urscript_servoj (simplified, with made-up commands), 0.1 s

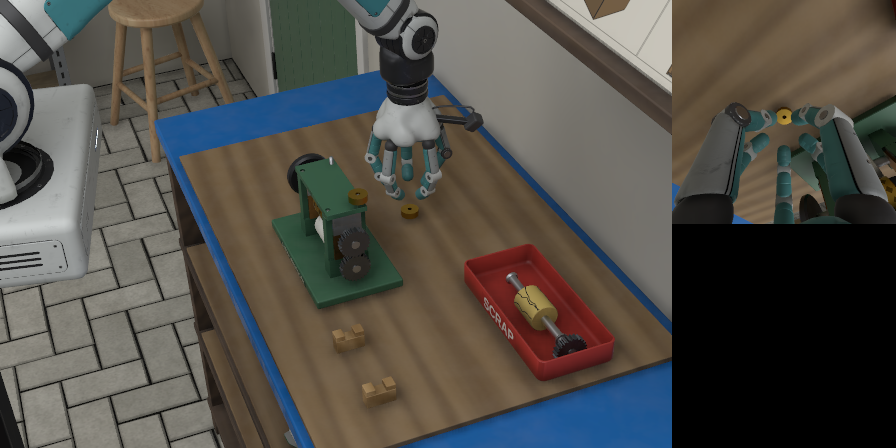R joints -29 56 84 0 40 -163, 590 296 71, -1 0 -100, -98 -20 1, 39, tips 0 -27 146, 26 -9 147, 16 22 146, -17 23 147, -26 -8 147. Torso joints 780. Base. Camera 362 -1067 986, 7 81 -58, 99 -12 -6
servoj([-0.5073, 0.9859, 1.4576, 0.0006, 0.7012, -2.8392])
rq_move(192)
set_thumb([0.000, -0.027, 0.146])
set_index([0.026, -0.009, 0.147])
set_middle([0.016, 0.022, 0.146])
set_ring([-0.017, 0.023, 0.147])
set_little([-0.026, -0.008, 0.147])
set_torso([0.780])
set_base([0.000, 0.000, 0.0000])

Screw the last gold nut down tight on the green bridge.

servoj([-0.5062, 0.9923, 1.4580, 0.0054, 0.6875, -2.8546])
rq_move(191)
set_index([0.027, -0.009, 0.147])
set_middle([0.016, 0.023, 0.146])
set_base([0.000, 0.000, 0.0002])
